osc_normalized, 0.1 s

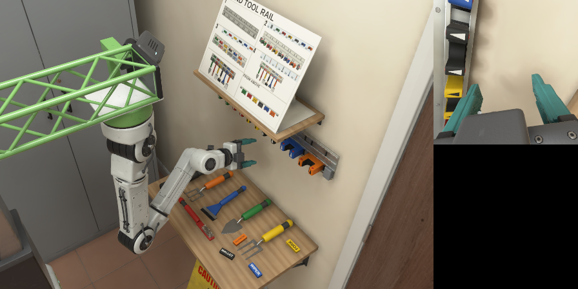R 777 -4 334, 95 1 -30, -26 -43 -86, 74. Base. Camera 54 -841 1375, 41 61 -68, 83 -56 0

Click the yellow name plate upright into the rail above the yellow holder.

[0.000, -0.088, -0.072, 0.147, 0.078, -0.074, -0.57, 0.000, 0.000, 0.000]
